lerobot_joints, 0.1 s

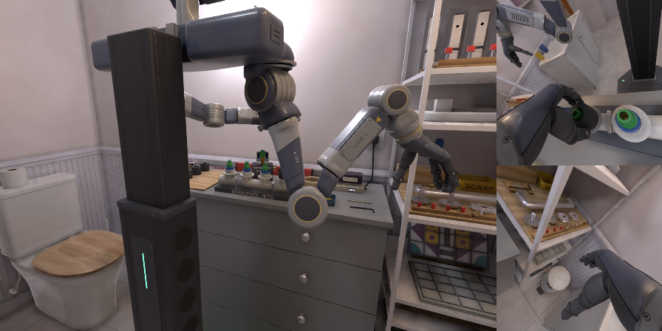R joints 103 29 -30 119 22 -105 1, 209 -566 188, 0 1 -100, 50 -87 -1, 96, tips 15 -12 123, 21 106 124, 4 106 125, -13 107 122, -28 104 102. L joints -10 75 -79 42 109 -88 -94, 444 -125 121, 0 0 -100, 79 61 -1, 45, tips 15 -16 124, 24 -77 125, 6 -76 125, -10 -43 55, -22 -42 51. Torso joints 681. Base. Camera -524 -485 388, 85 47 -24, 48 -88 -1
{"right_j1.pos": 103.2, "right_j2.pos": 28.6, "right_j3.pos": -29.8, "right_j4.pos": 118.6, "right_j5.pos": 21.8, "right_j6.pos": -105.0, "right_j7.pos": 1.1, "right_grip.pos": 100, "right_thumb_x.pos": 15.0, "right_thumb_y.pos": -12.0, "right_thumb_z.pos": 123.1, "right_index_x.pos": 21.1, "right_index_y.pos": 105.6, "right_index_z.pos": 124.2, "right_middle_x.pos": 3.9, "right_middle_y.pos": 106.3, "right_middle_z.pos": 125.3, "right_ring_x.pos": -12.5, "right_ring_y.pos": 106.7, "right_ring_z.pos": 121.6, "right_little_x.pos": -28.1, "right_little_y.pos": 104.4, "right_little_z.pos": 102.2, "left_j1.pos": -9.7, "left_j2.pos": 75.2, "left_j3.pos": -78.8, "left_j4.pos": 42.3, "left_j5.pos": 109.2, "left_j6.pos": -87.9, "left_j7.pos": -93.5, "left_grip.pos": 47, "left_thumb_x.pos": 14.9, "left_thumb_y.pos": -16.2, "left_thumb_z.pos": 124.3, "left_index_x.pos": 24.2, "left_index_y.pos": -76.5, "left_index_z.pos": 125.5, "left_middle_x.pos": 6.3, "left_middle_y.pos": -76.1, "left_middle_z.pos": 125.2, "left_ring_x.pos": -10.3, "left_ring_y.pos": -43.3, "left_ring_z.pos": 55.5, "left_little_x.pos": -21.9, "left_little_y.pos": -41.8, "left_little_z.pos": 50.9, "t1.pos": 681.1, "forward.pos": 0.0, "left.pos": 0.0, "turn_left.pos": 0.0}

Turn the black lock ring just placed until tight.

{"right_j1.pos": 103.3, "right_j2.pos": 28.6, "right_j3.pos": -29.8, "right_j4.pos": 118.8, "right_j5.pos": 21.9, "right_j6.pos": -105.2, "right_j7.pos": 1.2, "right_grip.pos": 100, "right_thumb_x.pos": 14.9, "right_thumb_y.pos": -12.0, "right_thumb_z.pos": 123.1, "right_index_x.pos": 21.1, "right_index_y.pos": 105.6, "right_index_z.pos": 124.3, "right_middle_x.pos": 3.9, "right_middle_y.pos": 106.3, "right_middle_z.pos": 125.3, "right_ring_x.pos": -12.6, "right_ring_y.pos": 106.7, "right_ring_z.pos": 121.6, "right_little_x.pos": -28.2, "right_little_y.pos": 104.3, "right_little_z.pos": 102.2, "left_j1.pos": -15.3, "left_j2.pos": 76.7, "left_j3.pos": -78.4, "left_j4.pos": 33.6, "left_j5.pos": 108.8, "left_j6.pos": -95.3, "left_j7.pos": -105.6, "left_grip.pos": 32, "left_thumb_x.pos": 16.0, "left_thumb_y.pos": -29.1, "left_thumb_z.pos": 122.5, "left_index_x.pos": 23.4, "left_index_y.pos": -68.4, "left_index_z.pos": 124.3, "left_middle_x.pos": 6.2, "left_middle_y.pos": -68.8, "left_middle_z.pos": 123.2, "left_ring_x.pos": -10.1, "left_ring_y.pos": -42.8, "left_ring_z.pos": 55.5, "left_little_x.pos": -21.5, "left_little_y.pos": -41.7, "left_little_z.pos": 50.8, "t1.pos": 681.0, "forward.pos": -0.2, "left.pos": 0.2, "turn_left.pos": 0.0}
